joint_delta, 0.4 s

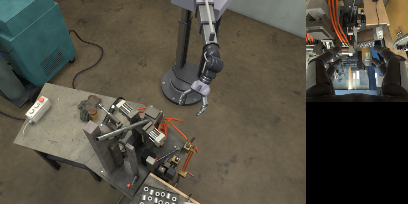R joints -33 121 121 -31 -56 -43, 825 386 1103, 70 -5 -71, 7 100 0, 81, tips 18 -48 147, 18 49 147, -18 49 147, -18 -49 147. Torso joints 948. Camera 1495 605 2271, -44 -29 -85, -54 84 -1

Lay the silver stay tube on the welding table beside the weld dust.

R567512512517527463477t500509500i500485500m500485500r500515500
